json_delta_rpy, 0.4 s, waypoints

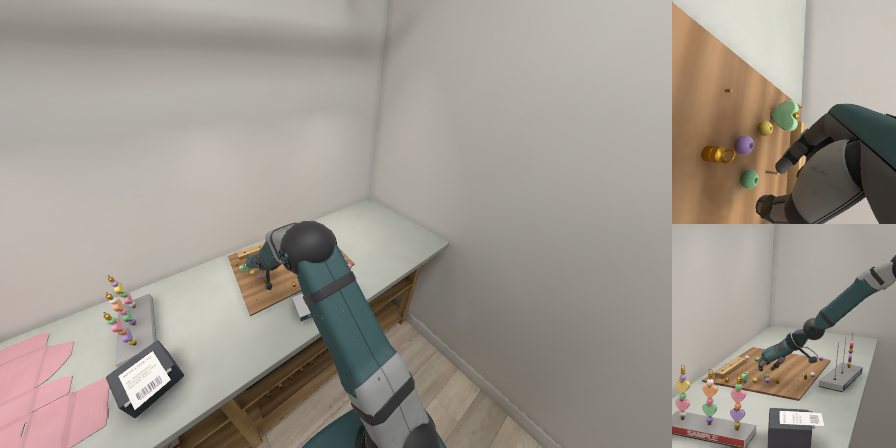R 738 114 50, 47 -39 -79, 64 77 0, 15, tips 15 25 124, 15 68 125, 6 43 74. Base. Camera 19 135 717, 74 -35 -57, -43 -90 0

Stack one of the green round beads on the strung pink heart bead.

{"arm": {"position": {"x": 1.6, "y": 0.3, "z": -27.1}, "rotation": {"roll": 0.1, "pitch": -0.1, "yaw": 0.0}, "thumb": {"thumb_x": 0.2, "thumb_y": -0.3, "thumb_z": -0.3}, "index": {"index_x": -0.7, "index_y": -0.8, "index_z": -0.3}, "middle": {"middle_x": -0.4, "middle_y": 0.3, "middle_z": -0.4}}, "base": {"forward": 0.1, "left": 0.0, "turn_left": 0.0}}
